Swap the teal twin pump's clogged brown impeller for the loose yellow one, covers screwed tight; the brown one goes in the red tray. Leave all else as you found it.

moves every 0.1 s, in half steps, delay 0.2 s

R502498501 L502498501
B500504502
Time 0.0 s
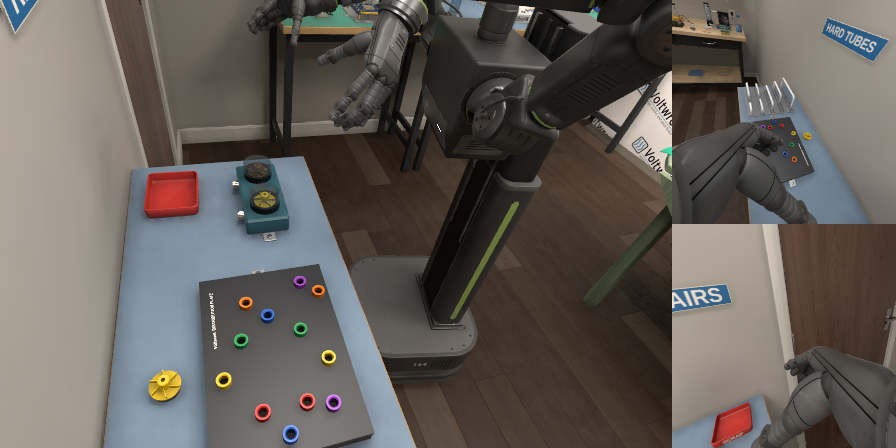C544 R482571455460563434411491545081t513490603i518589604m503590605r489590602l476588586e530539547 L510558374426567506477467591081t513510603i518411604m503411605r489410602l476412586e607521366

B500514508
B501528517
B501541525
L505504484 B501551531
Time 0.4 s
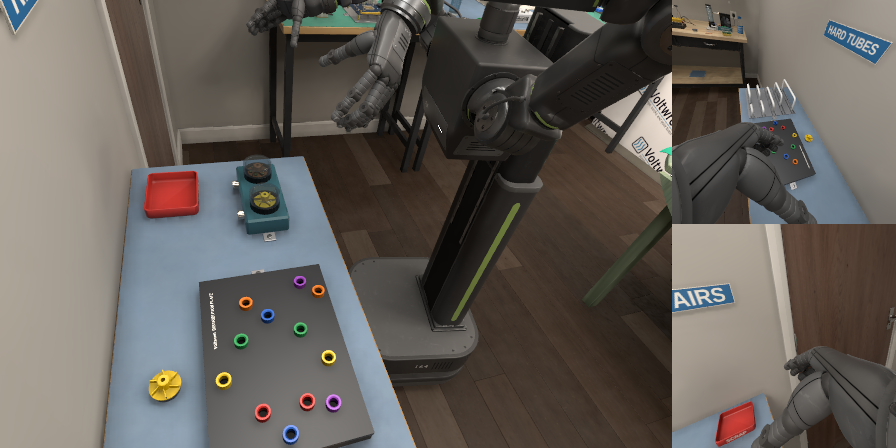C544 R482571451461563433411491544081t513490603i518589604m503590605r489590602l476588586e530539544 L511558371426567504476467591081t513510603i518411604m503411605r489410602l476412586e608521363

B500558535
B500560537
B500559536
B501553532
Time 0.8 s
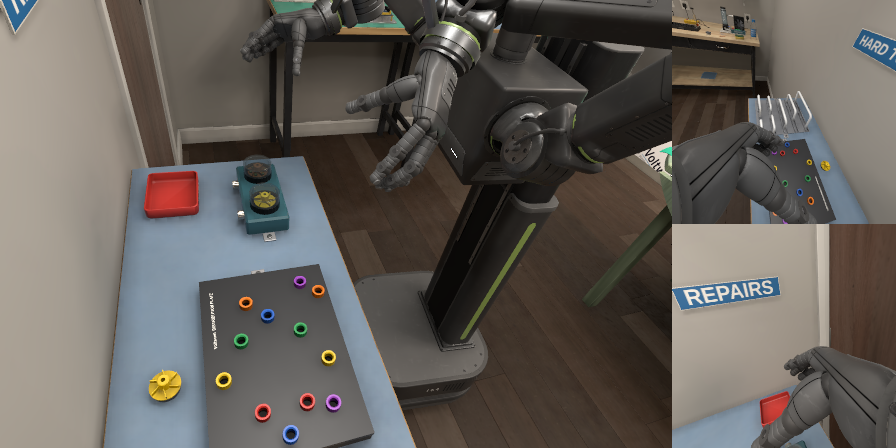C544 R486571416467564430407491536081t513490603i518589604m503590605r489590602l476588586e525539517 L522558338425567498467466588081t513510603i518411604m503411605r489410602l476412586e618521344

B501545527
R500500507 B501533521
B500520513
hold
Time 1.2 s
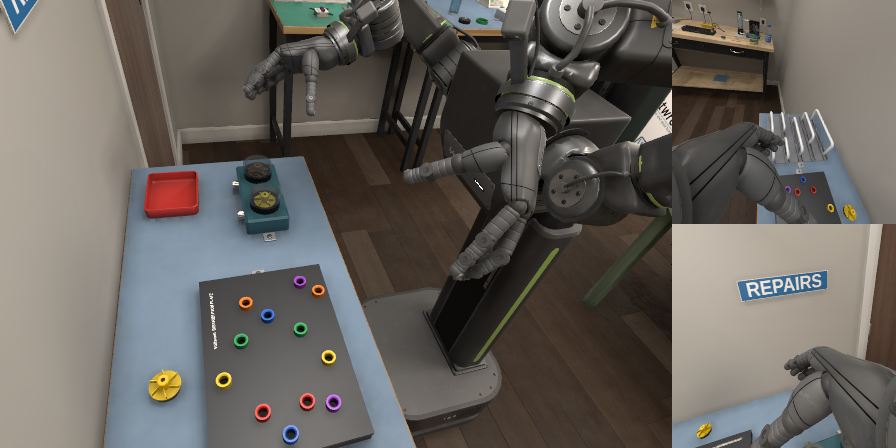C544 R493571384473564428404491527081t513490603i518589604m503590605r489590602l476588586e522539487 L536558310426567491460466585081t513510603i518411604m503411605r489410602l476412586e631521323

hold
hold
hold
hold
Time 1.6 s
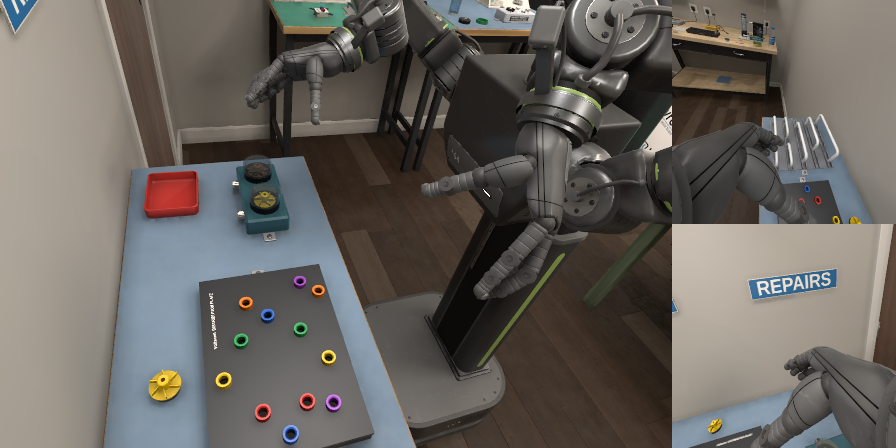C544 R494571381474563427404491526081t513490603i518589604m503590605r489590602l476588586e522540481 L538558308426567490459467585081t513510603i518411604m503411605r489410602l476412586e635521319

hold
hold
hold
hold
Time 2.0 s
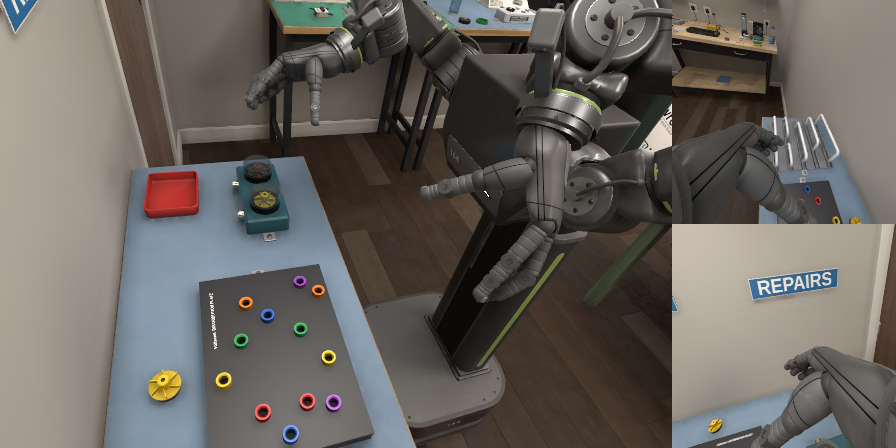C544 R494571380475564427404491526081t513490603i518589604m503590605r489590602l476588586e522539481 L538558306426567490458466584081t513510603i518411604m503411605r489410602l476412586e635521319

hold
hold
hold
hold
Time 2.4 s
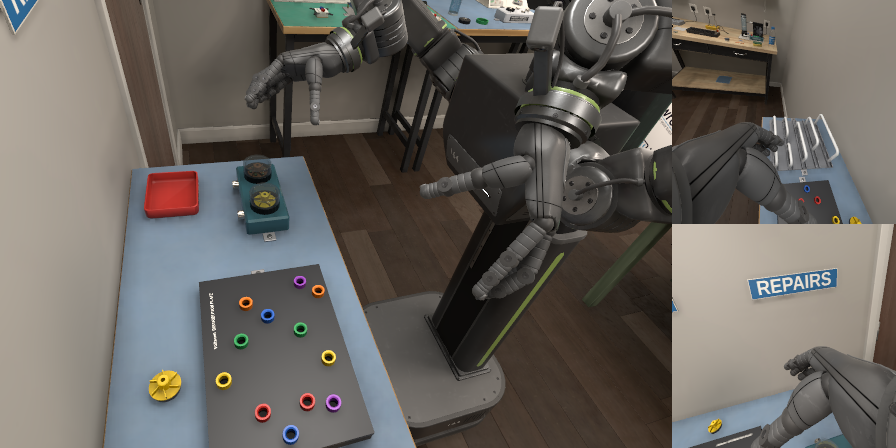C544 R494571380475564427404491526081t513490603i518589604m503590605r489590602l476588586e522539481 L538558307426567490458467585081t513510603i518411604m503411605r489410602l476412586e635521319

Ri501500500r500487501l500496502
Ri502500500m501500500r500463494l502476506
Rm502500500r502448471l505451493
Rr502460456l506451469
Rr502484464l504473462
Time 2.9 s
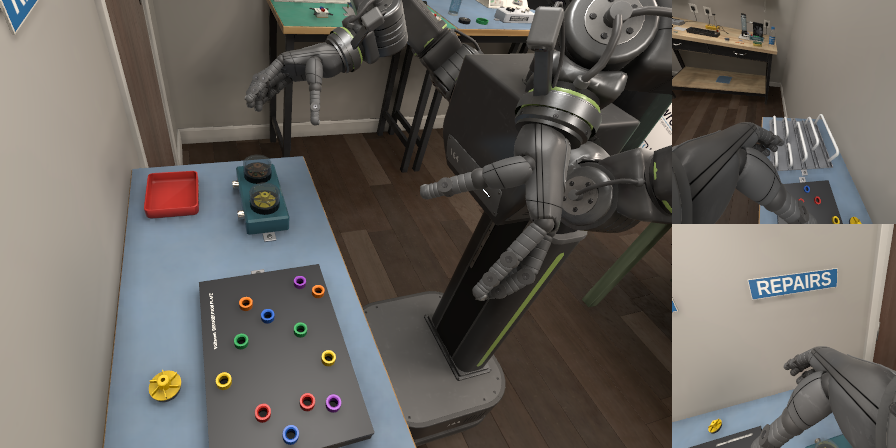C544 R494571380475564427404491526081t513490603i519589604m504590605r489573603l477580589e522539481 L538558307426567490458467585081t513510603i518411604m503411605r489410602l476412586e635521319

Rr501497484l501494472
Rl500500491
Rr500499496l500500496
Lm500503500
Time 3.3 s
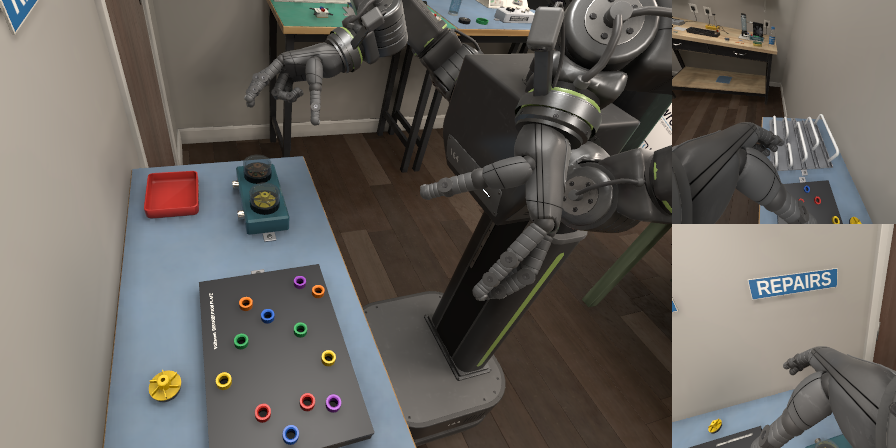C544 R494571380475564427404491526081t513489603i520589604m505590605r492534559l482533555e522539481 L538558307426567490458467585081t513510603i518411604m503411605r489410602l476412586e635521319

Li498500500m500520498r500513501l500504502
Li496500500m501543483r500537494l502524506
Li496500500m502546463r502552471l505549493
Li497500500m501529463r502540456l506549469
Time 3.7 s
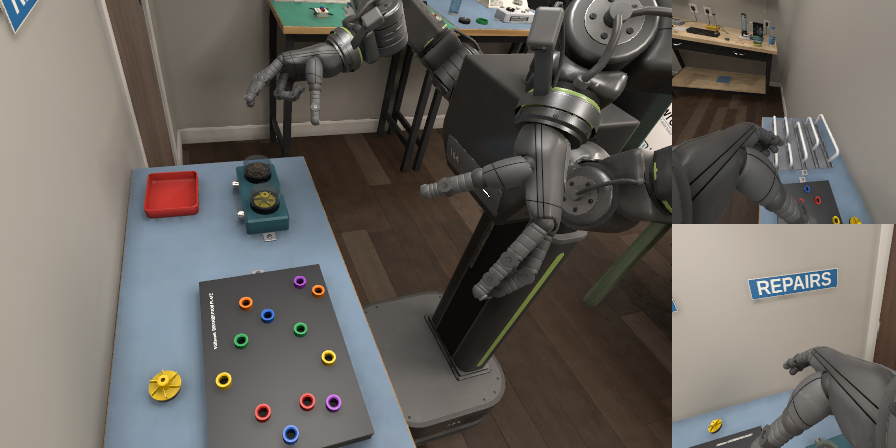C544 R494571380475564427404491526081t513489603i520589604m505590605r492533556l482533551e522539481 L538558307426567490458467585081t513510603i517411604m503417605r489413603l476413586e635521319

Lm501510478l504527462
Lr501503484l501506472
Lm500501496l500500491
Lt500499500i500501500r500500496l500500496
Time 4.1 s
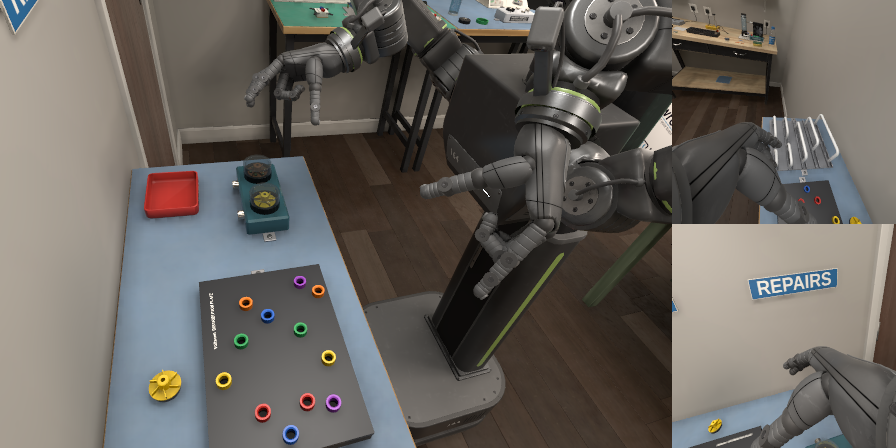C544 R494571380475564427404491526081t513489603i520589604m505590605r492533556l482533551e522539481 L538558307426567490458467585061t513510603i513411604m505462567r491466563l482468562e635521319

R498508509504502498500 L502506501500506503500t500493501i500506501
R496520519509506494500 L502516504502512507500t500488501i500512501
R489538532518512489500e509488502 L501530506506522512500t500485501i500515501
R484552545525516483500e516480499 L500542507508530516500t500487500i500514500
